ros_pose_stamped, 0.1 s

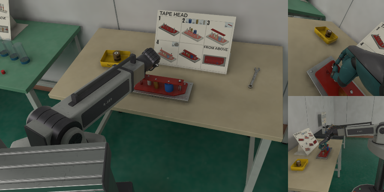R 603 -246 87, 0 20 -98, 100 7 1, 0, tips 18 37 104, 19 57 104, 7 33 72, -8 29 66, -18 30 58. Base. Camera -508 -346 1058, 70 6 -71, -1 -100 -10
pose: {position: {x: 0.6034, y: -0.2462, z: 0.0874}, orientation: {x: -0.676, y: -0.730, z: -0.072, w: 0.069}}
gripper: {position: 0.0000}
thumb: {thumb_x: 0.0179, thumb_y: 0.0366, thumb_z: 0.1040}
index: {index_x: 0.0189, index_y: 0.0574, index_z: 0.1040}
middle: {middle_x: 0.0070, middle_y: 0.0328, middle_z: 0.0719}
ring: {ring_x: -0.0082, ring_y: 0.0293, ring_z: 0.0656}
little: {little_x: -0.0175, little_y: 0.0303, little_z: 0.0584}
base: {forward: 0.0000, left: 0.0000, turn_left: 0.000}

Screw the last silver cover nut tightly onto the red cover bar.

pose: {position: {x: 0.6034, y: -0.2463, z: 0.0854}, orientation: {x: -0.677, y: -0.730, z: -0.071, w: 0.069}}
thumb: {thumb_x: 0.0177, thumb_y: 0.0380, thumb_z: 0.1026}
index: {index_x: 0.0199, index_y: 0.0538, index_z: 0.1021}
middle: {middle_x: 0.0070, middle_y: 0.0328, middle_z: 0.0717}
ring: {ring_x: -0.0082, ring_y: 0.0292, ring_z: 0.0644}
little: {little_x: -0.0160, little_y: 0.0305, little_z: 0.0589}
